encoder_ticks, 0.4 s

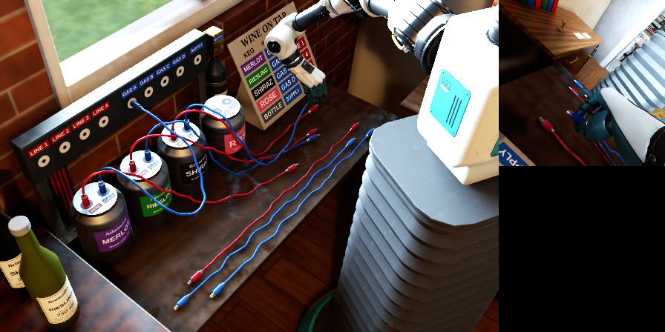R joints -45 73 51 -74 87 -3, 21 -596 101, -8 2 -100, -67 74 7, 10, tips 15 36 124, 21 62 126, 4 61 126, -13 55 122, -28 56 109. Torso joints 452. Base. Camera 710 596 1187, -26 -65 -72, -93 36 1
1535,2878,2633,1200,3042,2014,10,15,36,124,21,62,126,4,61,126,-13,55,122,-28,56,109,452,0,0,2048

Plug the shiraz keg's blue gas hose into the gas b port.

1741,2905,2619,1066,3200,1950,0,17,56,116,20,49,121,4,53,123,-13,55,122,-27,56,109,452,0,0,2048
